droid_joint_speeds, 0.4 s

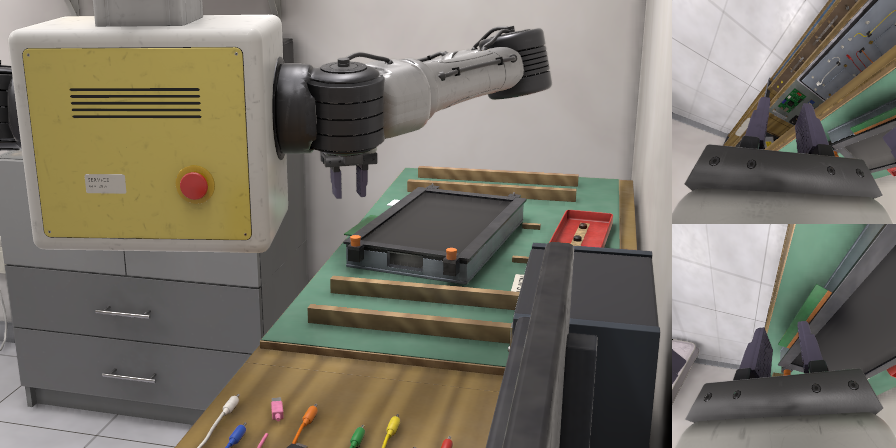R joints 94 45 -106 111 88 -77 49, 486 -200 119, 0 0 -100, 28 -96 0, 34. L joints 75 13 -84 103 77 -96 106, 437 -37 118, 0 0 -100, 29 -96 0, 34. Torso joints 336. Base. Camera -1142 -340 586, 95 10 -31, 10 -100 -2

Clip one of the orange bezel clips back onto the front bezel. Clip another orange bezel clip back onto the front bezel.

[0.00, 0.00, 0.00, 0.00, 0.00, 0.00, 0.00, 0.64, 0.00, 0.00, 0.00, 0.00, 0.00, 0.00, 0.00, 0.64, 0.000, -0.008, -0.044, 0.432]
